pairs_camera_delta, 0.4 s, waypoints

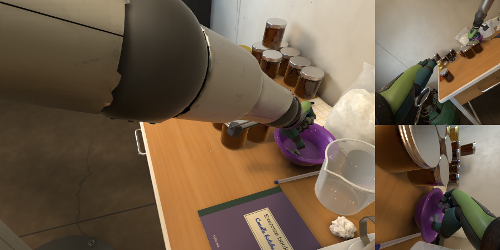R 281 36 620, 60 67 44, 17 -64 75, 7, tips 17 31 106, 18 63 108, 6 43 74, -10 41 66, -22 39 60. L -315 -211 707, 48 55 68, -84 51 19, 30, tips 56 -104 74, 26 -143 97, 4 -153 102, -18 -144 97, -39 -120 88. Camera 1181, 1 -73 -68

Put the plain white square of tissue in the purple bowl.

R: position x=-3 y=-25 z=-25 rotation rx=+0.1 ry=-0.1 rz=-0.1 grip=+13 thumb thumb_x=+0 thumb_y=-9 thumb_z=+1 index index_x=-1 index_y=+8 index_z=+0 middle middle_x=+0 middle_y=+0 middle_z=+0 ring ring_x=+0 ring_y=+0 ring_z=-1 little little_x=+0 little_y=+0 little_z=+0 | L: position x=+0 y=+0 z=+0 grip=-1 thumb thumb_x=+0 thumb_y=+0 thumb_z=+0 index index_x=+0 index_y=+1 index_z=+0 middle middle_x=+1 middle_y=+0 middle_z=+1 little little_x=-1 little_y=-2 little_z=-4
